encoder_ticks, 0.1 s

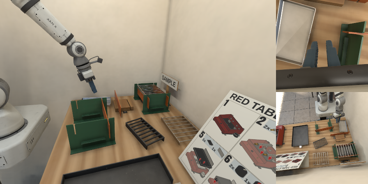R joints -25 2 136 -7 25 15, 420 152 983, 28 7 -96, 27 -96 0, 15. Torso joints 481. Camera 468 -569 1258, 25 89 -37, 97 -26 4
1769,2075,3596,1972,2336,2215,15,481

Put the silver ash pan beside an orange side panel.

1694,2155,3598,1829,2299,2556,15,481
